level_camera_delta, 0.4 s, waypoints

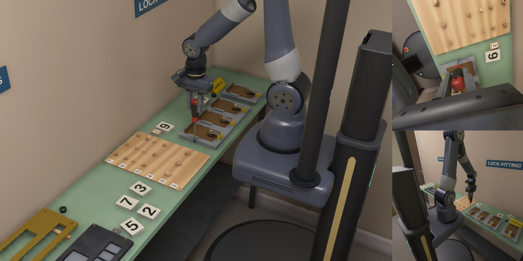R 13 861 1394, 0 100 -1, -87 1 48, 27. Base. Camera 1008, 1 57 82, 100 -2 0

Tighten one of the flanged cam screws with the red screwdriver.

R501494500502500499490 B500500500
